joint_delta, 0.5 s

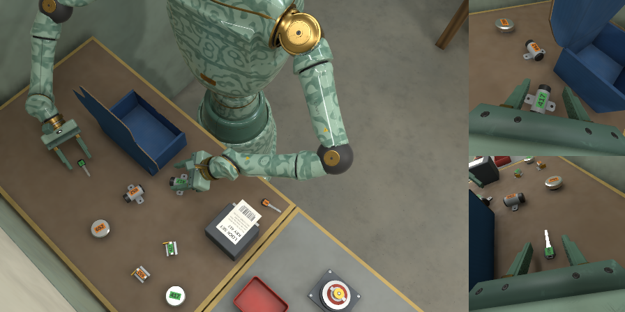R joints 77 41 -114 61 -18 44 -120, 571 -208 32, 28 76 -58, 94 -35 -1, 56. L joints 63 51 -95 111 47 -22 -154, 447 92 60, 39 -68 -62, -86 -51 1, 63. Torso joints 366. Base. Camera 758 511 1324, -34 -23 -91, -57 83 0

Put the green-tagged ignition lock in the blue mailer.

R478485506466499516485500 L482485488461469535496500 T501 B500500500
